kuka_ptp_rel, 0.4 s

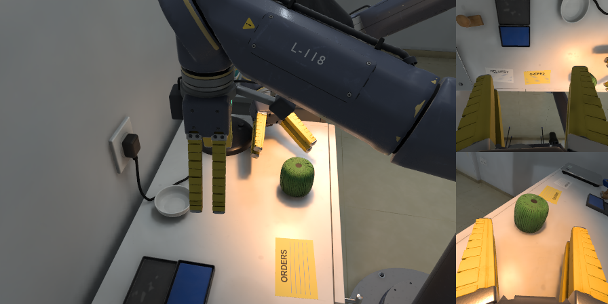R joints 38 38 -50 80 146 -80 109, 563 -127 56, -12 94 -33, 98 16 11, 110. L joints 83 15 -70 59 121 -128 76, 749 129 242, 0 0 -100, -19 -98 0, 110. Camera 768 521 613, -8 -76 -64, -99 11 -1

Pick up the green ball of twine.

R: PTP_REL {A1 -1.48, A2 -1.27, A3 -0.11, A4 -0.83, A5 3.51, A6 1.02, A7 2.24}
L: PTP_REL {A1 0.00, A2 -0.03, A3 0.01, A4 -0.07, A5 -0.02, A6 0.01, A7 -0.05}
